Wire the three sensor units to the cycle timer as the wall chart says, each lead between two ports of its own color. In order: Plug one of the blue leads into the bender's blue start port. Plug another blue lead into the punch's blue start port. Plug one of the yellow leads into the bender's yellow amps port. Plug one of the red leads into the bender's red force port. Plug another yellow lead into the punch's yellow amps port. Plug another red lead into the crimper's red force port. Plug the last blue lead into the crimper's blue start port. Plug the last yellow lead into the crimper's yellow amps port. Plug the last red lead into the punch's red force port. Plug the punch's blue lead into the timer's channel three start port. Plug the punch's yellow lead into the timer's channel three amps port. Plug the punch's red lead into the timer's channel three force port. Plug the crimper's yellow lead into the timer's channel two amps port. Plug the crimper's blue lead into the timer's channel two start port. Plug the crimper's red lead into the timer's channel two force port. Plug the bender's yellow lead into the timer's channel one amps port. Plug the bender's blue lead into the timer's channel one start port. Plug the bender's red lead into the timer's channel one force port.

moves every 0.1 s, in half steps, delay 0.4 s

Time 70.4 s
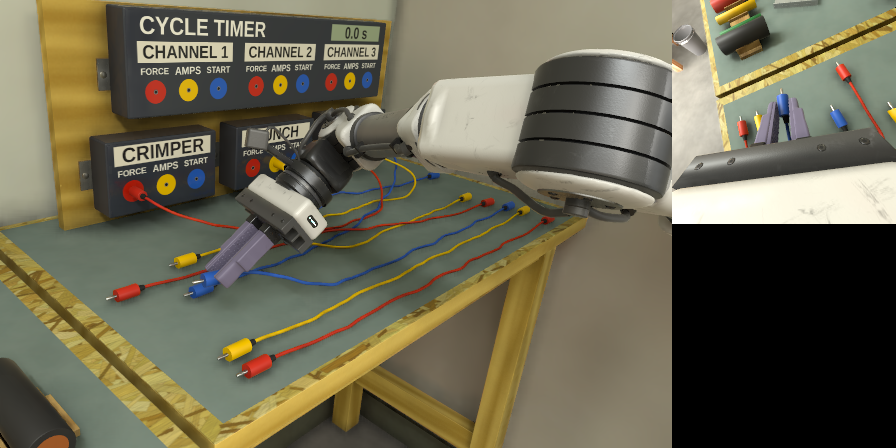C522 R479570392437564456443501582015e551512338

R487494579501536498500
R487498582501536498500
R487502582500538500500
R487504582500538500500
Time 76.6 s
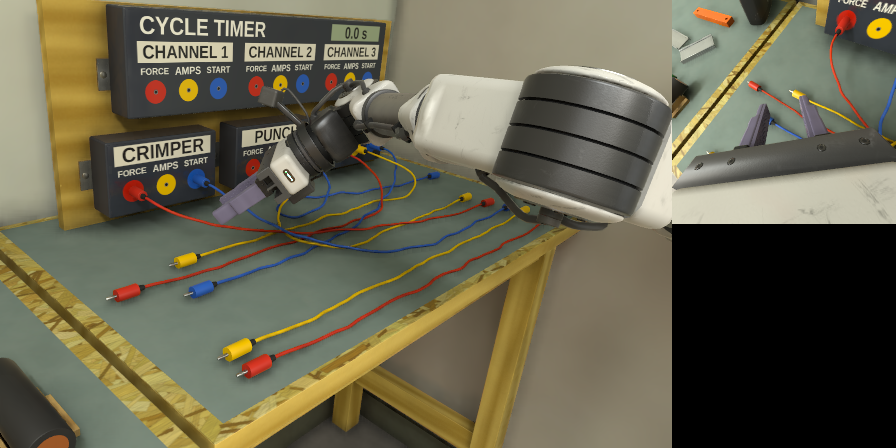C522 R475564421423564496495499600042e549515340

R522510423498462499500
R522512426498462499500
R524518428500460500500e510488495
R524530433499460502500e504492498
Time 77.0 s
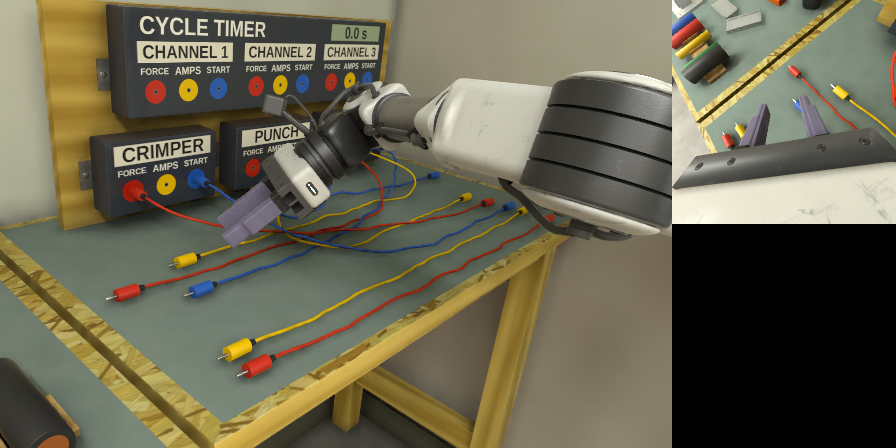C522 R480564404427564475467499594042e552515335

R523540440499464502500e497508500
R518544455500470500500
R512538468498478499500
R508526485498488499500
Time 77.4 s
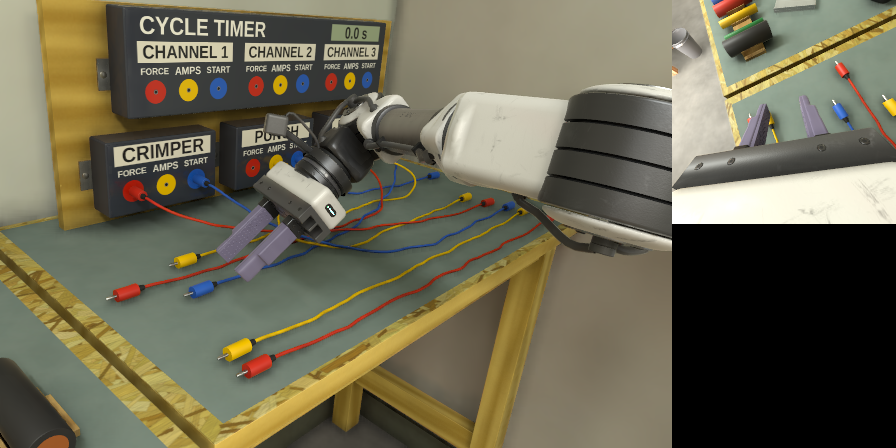C522 R485568388438564455441499581042e554516332

R503514497
R500506500
hold
hold
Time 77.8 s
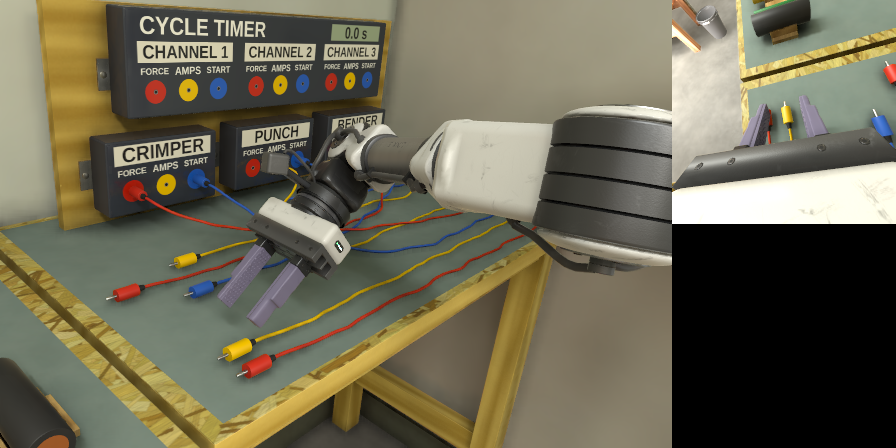C522 R488576379448564443426500568042e553518331

hold
R500514500500500500485
R500530500501498498500
R499536502
R502534501
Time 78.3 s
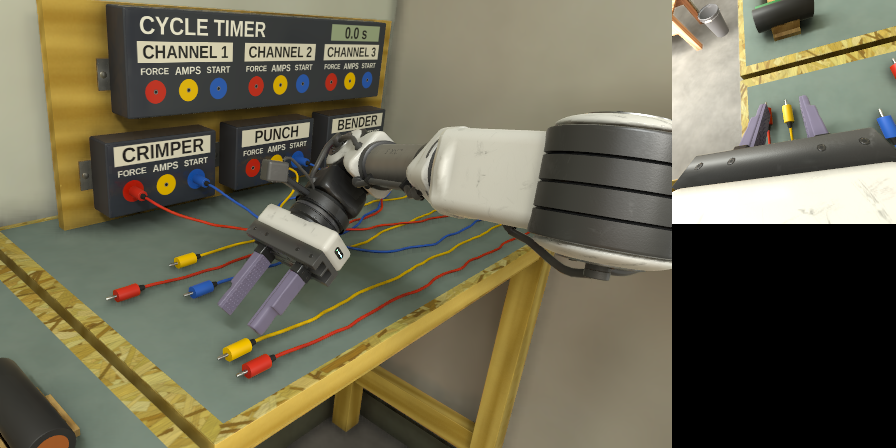C522 R488577379448564443426500567042e553520332

R502528501
R500522500
R500512500
hold
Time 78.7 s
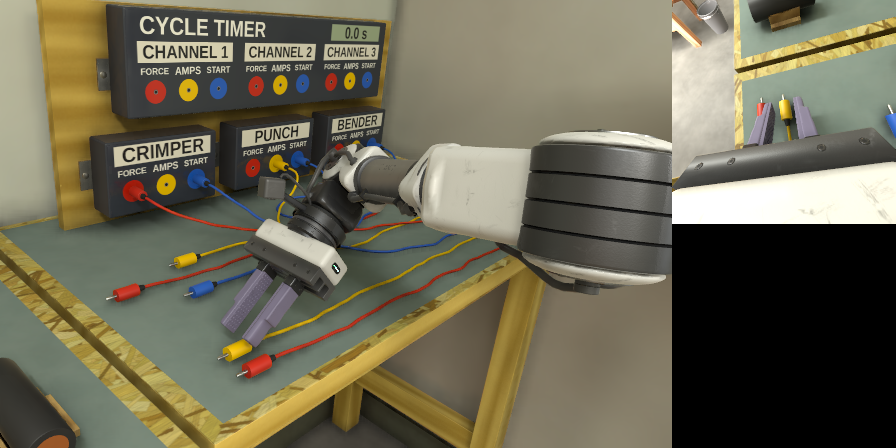C522 R488583379449565443425500566027e551522332

hold
R500500500500500500473
hold
hold
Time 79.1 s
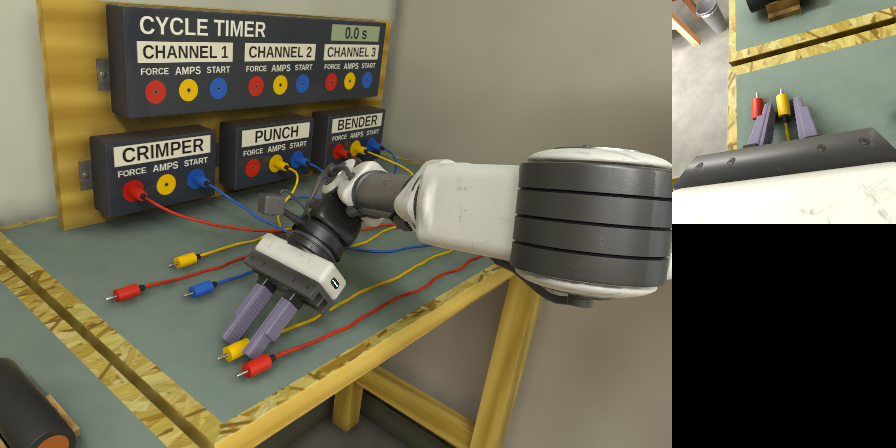C522 R488587379449565443425500566027e551525332

hold
R500496500
R497478503500504500500
R496456507500508500500
R490438518500518500500
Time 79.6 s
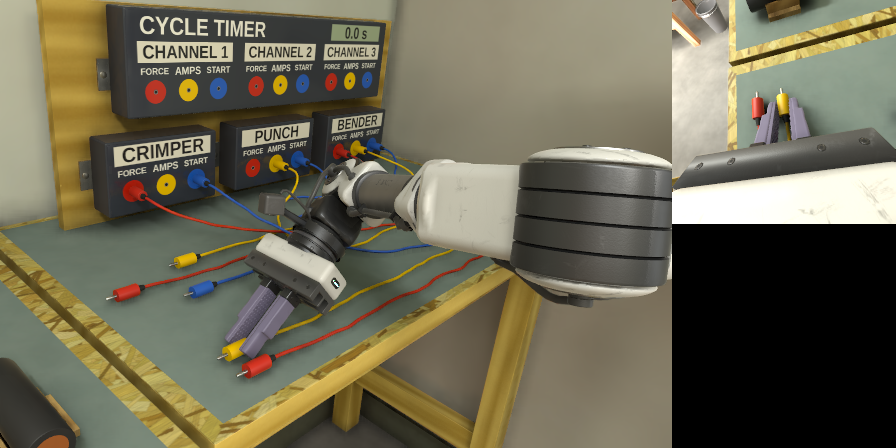C522 R488587379449565443425500566016e551525332

R483432528500528500500
R478438537500536500500
R476446546502538501500
R474460554502536501500
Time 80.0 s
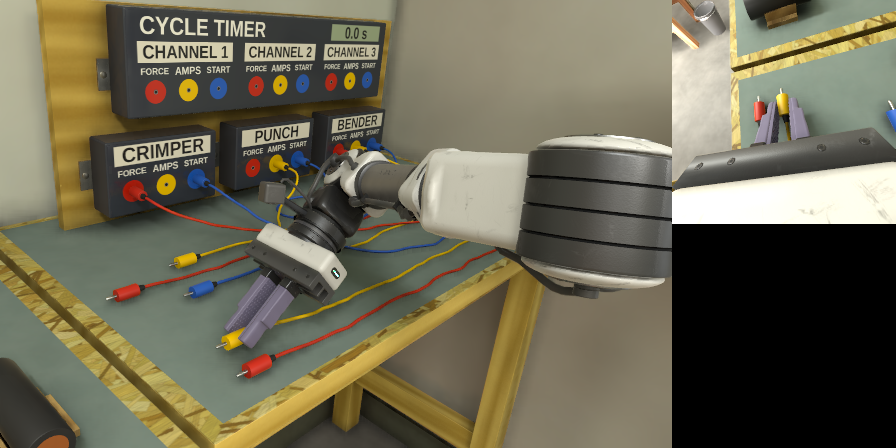C522 R488582380448565444427500569015e552522332

R471472560500536500500
R470482564500538500500
R472488568500538500500
R471494573500536500500
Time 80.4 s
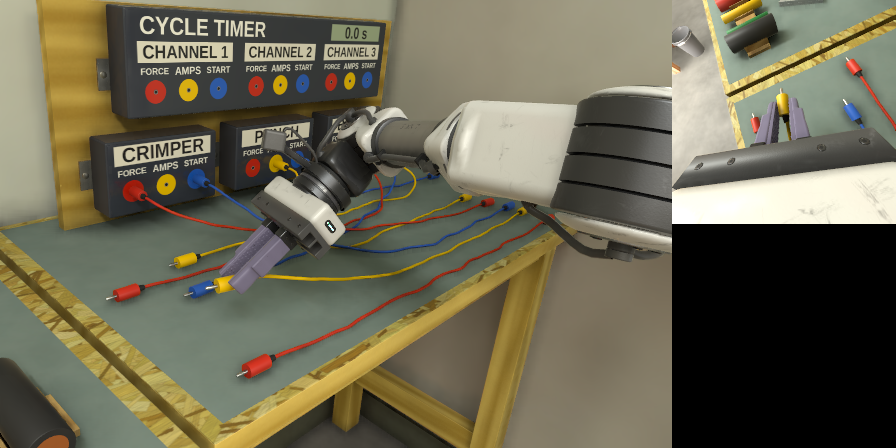C522 R484569387436564459446500584015e556515330

R471498576502536501500
R470502577502538501500
R470502577500538500500
R471504578500538500500
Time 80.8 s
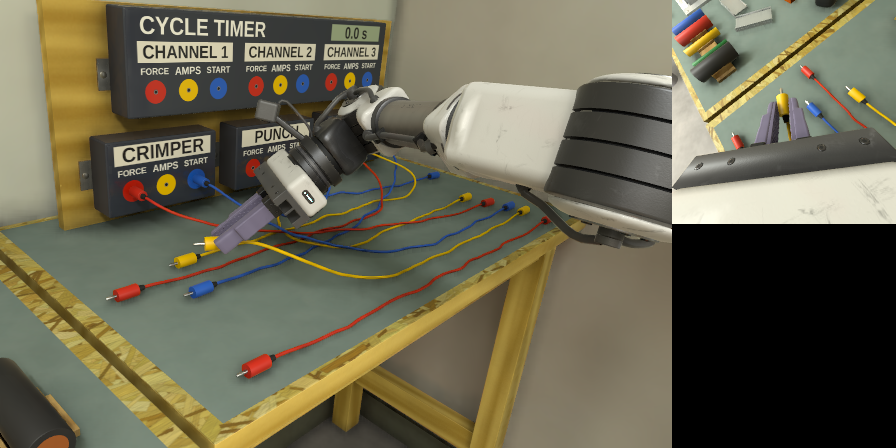C522 R478564401427564478471500596015e554514332

R471506578500536500500
R471504578502536501500e479512527
R474504578503538500500
R474504578500538500500
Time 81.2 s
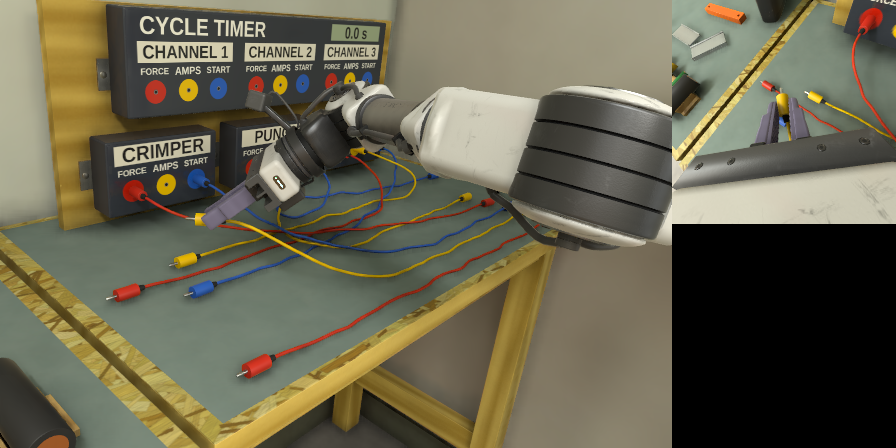C522 R471564418423564498498500600015e550517336

R474506578500538500500
R473508577500538500500
R472510571500536500500
R469518566500536500500
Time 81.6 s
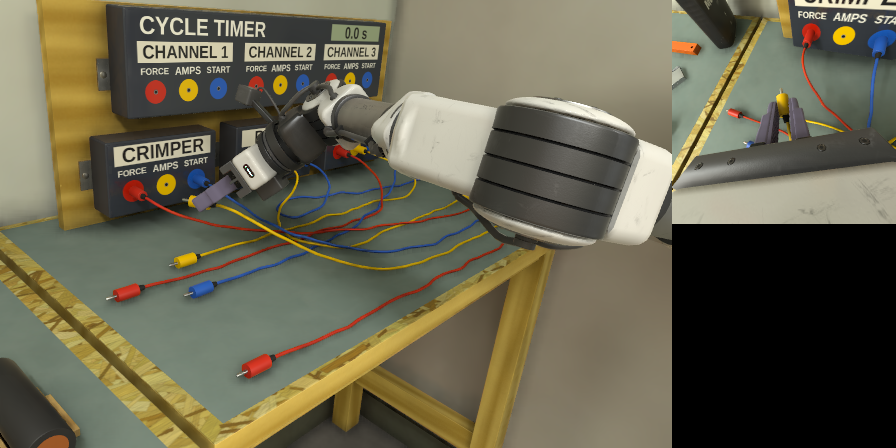C522 R465565435426564520525500597015e545520342

R466526558502534501500
R466524545502526501500
R471516530500514500500
R481506518500506500500
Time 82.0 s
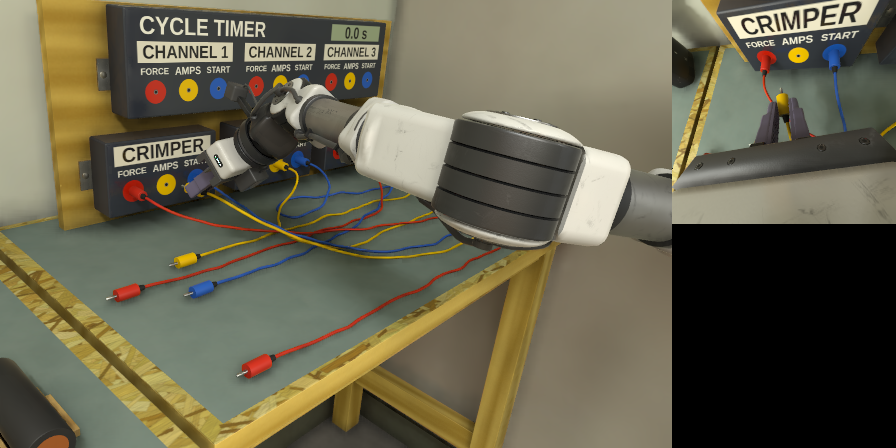C522 R459567451434564539551500586015e540524350

R489502509
hold
hold
hold
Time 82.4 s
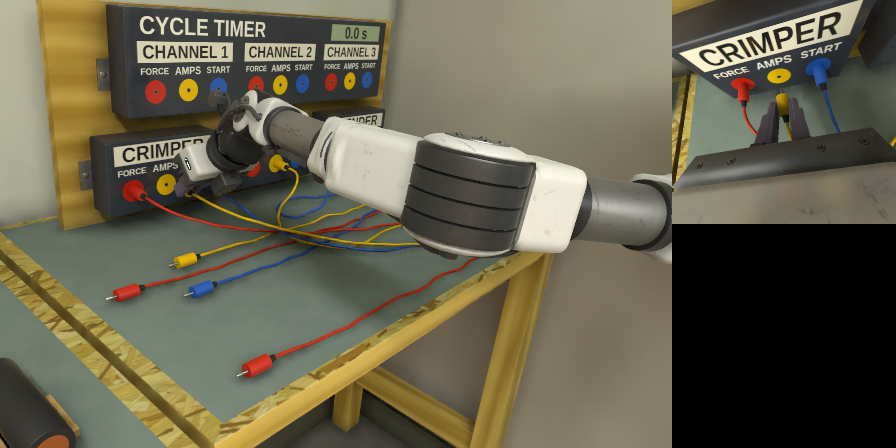C522 R452571462443564551566500575015e536530357

R496502502
R493504505
R492506506
R492504506
R491500508
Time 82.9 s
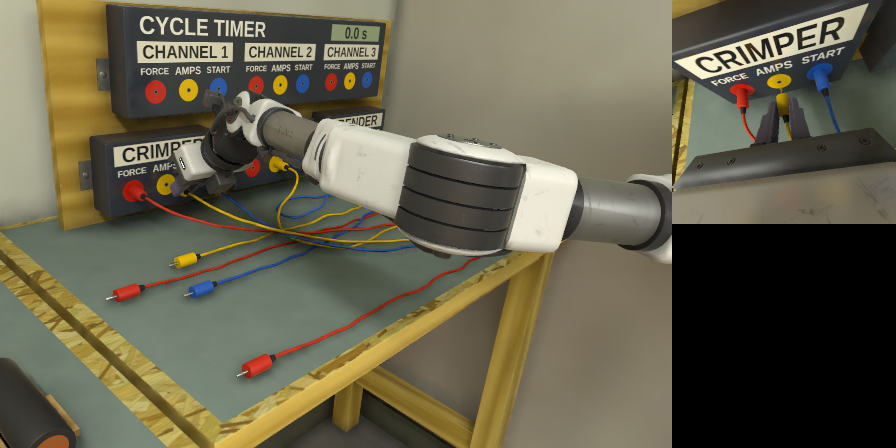C522 R450571463443564552567500574015e535531359

R488500511
R484500515
R479500518
R477500520
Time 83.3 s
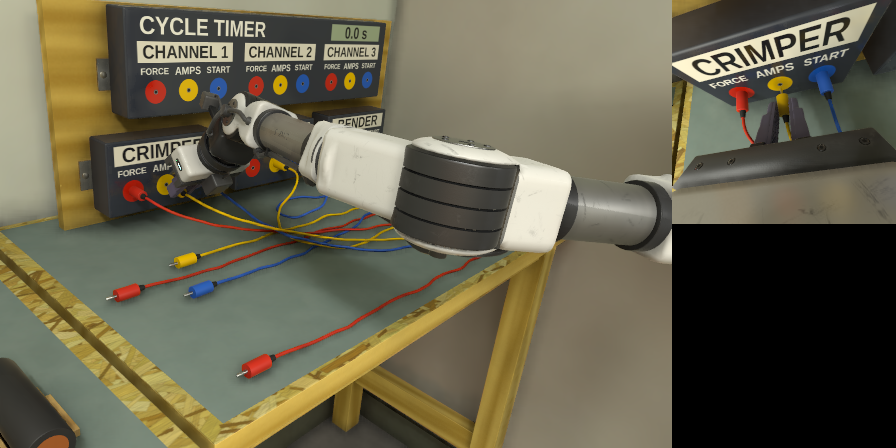C522 R449572464443564552567500574015e535532361

R479500518502500504500
R484500515
R487500512
R493500505503500503500
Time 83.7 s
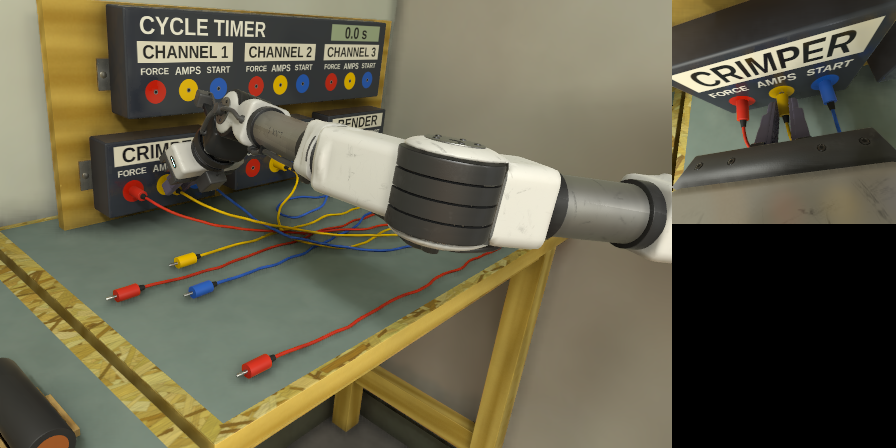C522 R446572466443564551567500574015e533533365

R500502500502500501500
R501502498
hold
hold
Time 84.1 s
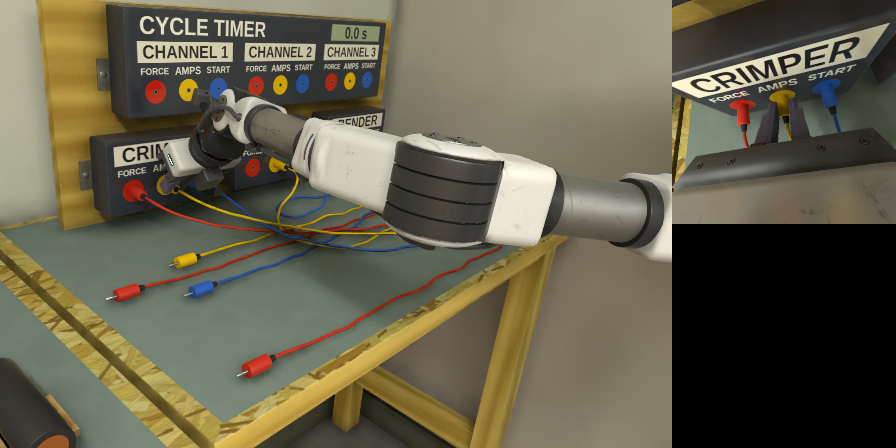C522 R445572467443565551567500574015e533533366

hold
R502500501500500500511
hold
hold
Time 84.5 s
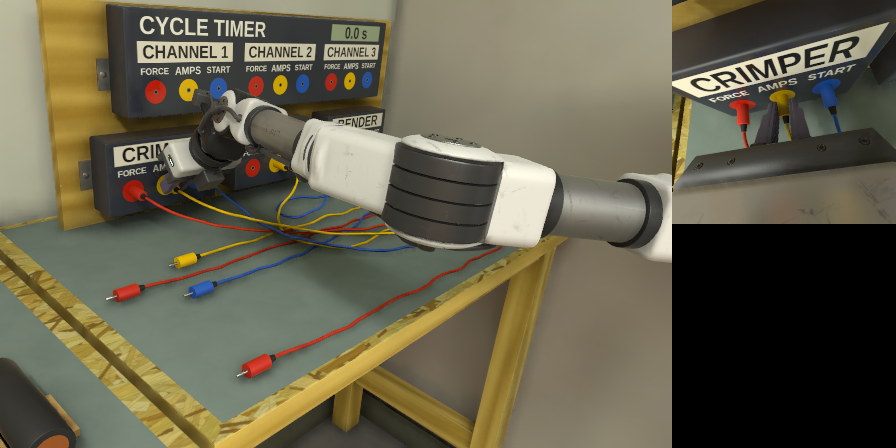C522 R445572467443564551567500574015e533533365

hold
R501498498500500500516
R512490489
R525478474
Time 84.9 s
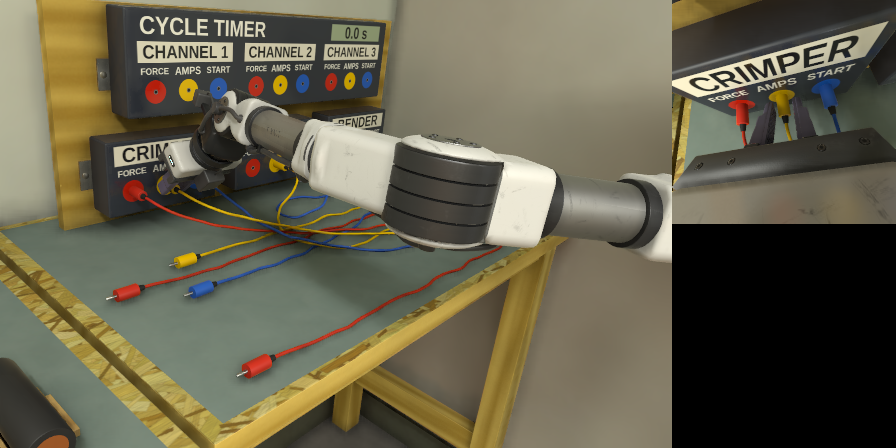C522 R445572467443564551567500574026e533533365

R541468453501494498500e523464443
R552464434501488498500
R550472424500478500500
R540486421500468500500
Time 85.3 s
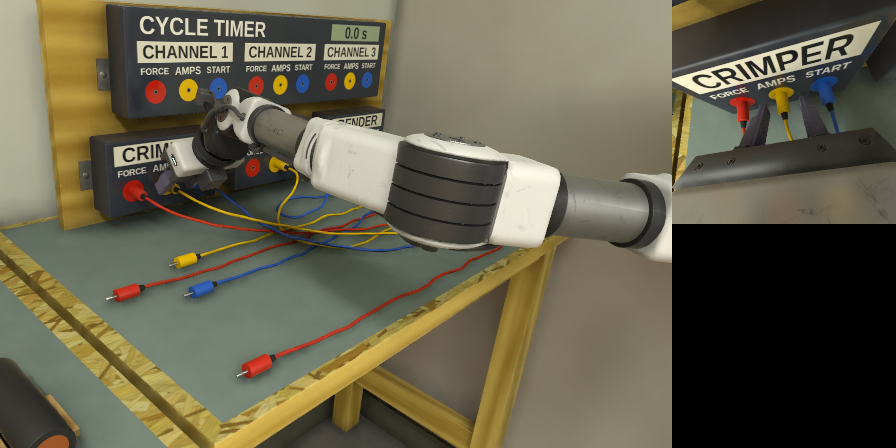C522 R447571466443564551567500574042e534532364

R533494423500462500500
R530498423498462499500
R530498423498462499500
R532498421500462500500
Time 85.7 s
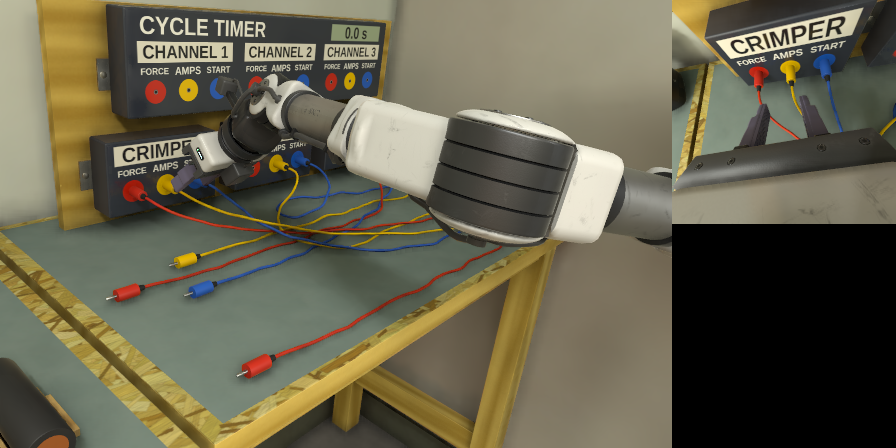C522 R458565451437564544557500582042e540524350

R533498423500462500500
R533498423500460500500e524476479
R533498423498460499500
R534500421498462499500
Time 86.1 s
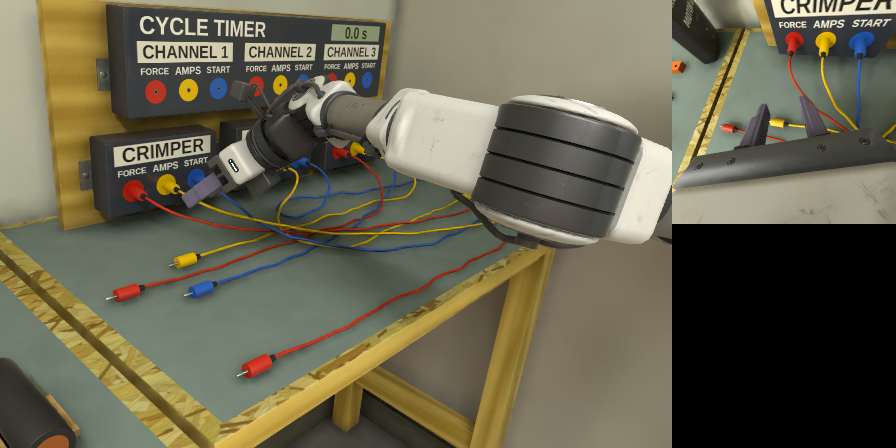C522 R464564435427564525532500595042e546519341

R534500421500462500500
R534498421500462500500
R535498424498462499500
R536502425498462499500e513514479
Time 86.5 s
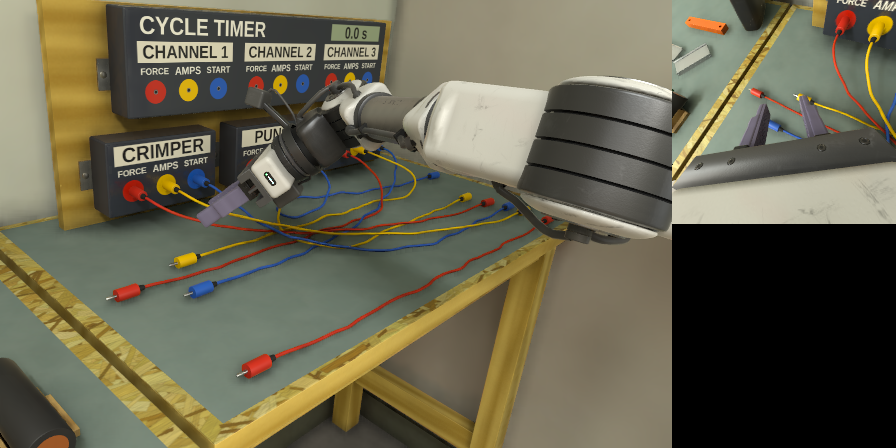C522 R472564418423564503504500600042e552515335

R536504425498462499500e510526477
R536508425498462499500
R535512427500462500500
R537518431500462500500
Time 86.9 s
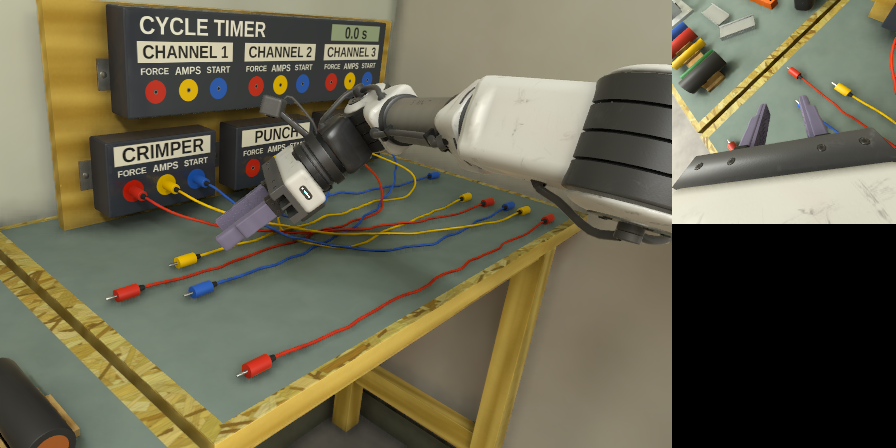C522 R479564401426564482476500597042e557513330

R535528435498460499500e507488498
R533540441498462499500e502494501
R527540454497470500500
R521538467500478500500
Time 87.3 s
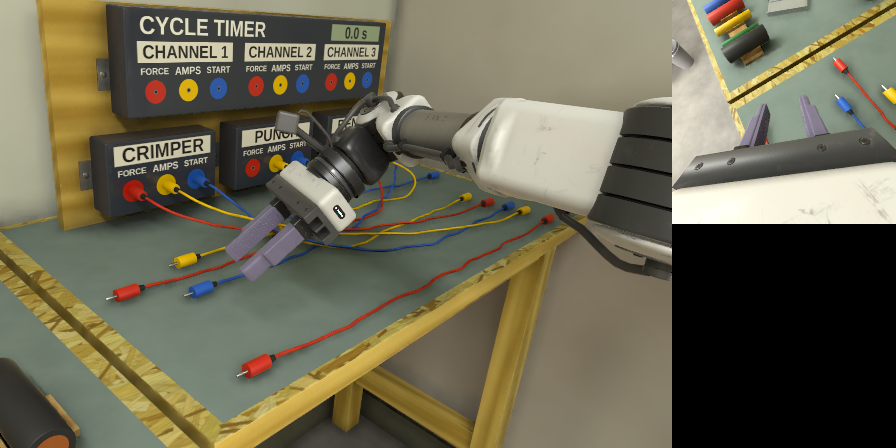C522 R487566385434564462450500587042e560516325

R512528484500486500500
R505516494
R500508500
hold
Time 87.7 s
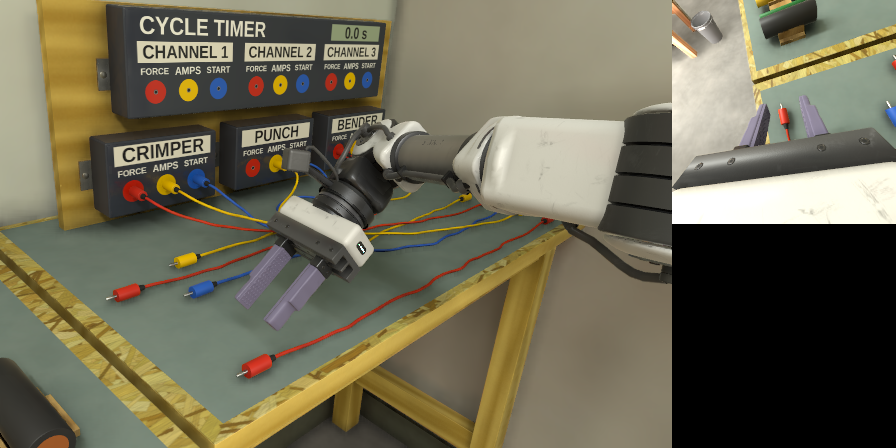C522 R494574374445564446430500572042e561516325

R500500500
hold
R500500500500500500486
R500512500
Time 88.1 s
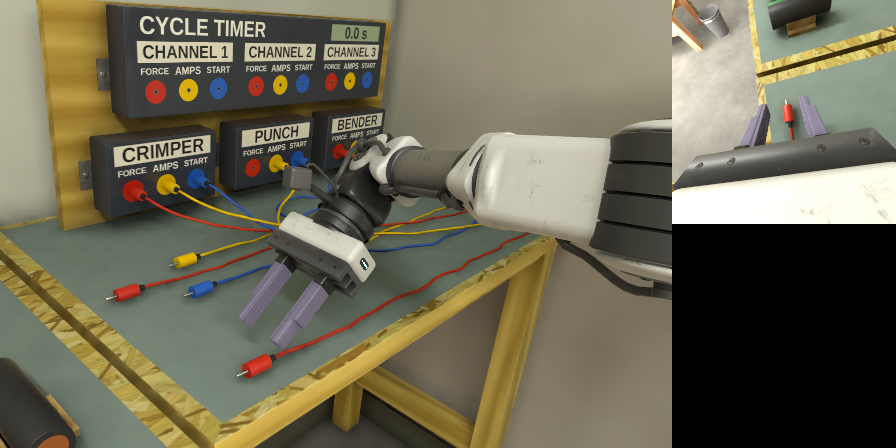C522 R495577372448564444427500569042e560518325

R500528500
R500536500
R499536502
R500532500
R500526500
R500516500
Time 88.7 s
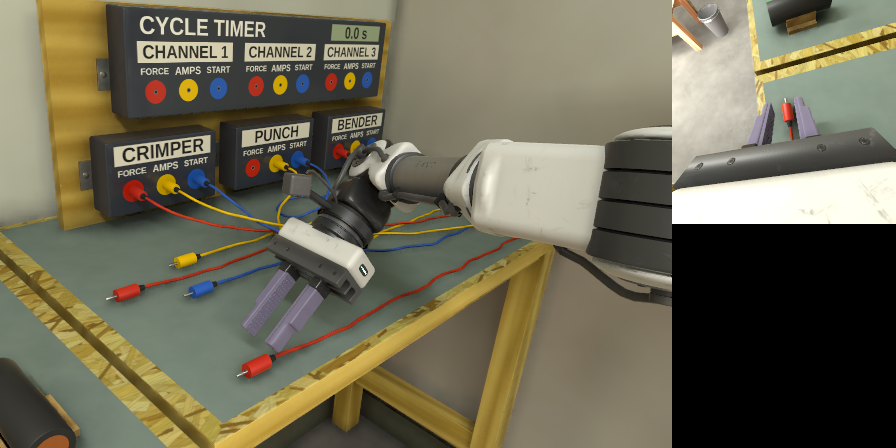C522 R495580372448564444427500569028e559520325

hold
hold
R500500500501500498472
hold
